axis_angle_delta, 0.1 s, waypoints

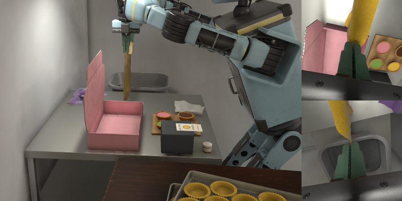R 570 -206 275, 0 0 -100, 100 -1 0, 1. L 574 27 277, 0 0 -100, -100 2 0, 2. Base. Camera 460 1450 580, 0 -94 -35, -100 -1 3

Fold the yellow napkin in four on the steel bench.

right position: 3.3 0.0 0.0; rotation: 0.00 -0.40 -0.92 0.7; gripper: 0.0
left position: 3.3 -0.1 0.0; rotation: 0.01 -1.00 -0.03 0.4; gripper: 0.0
base: 0.0 0.0 0.0
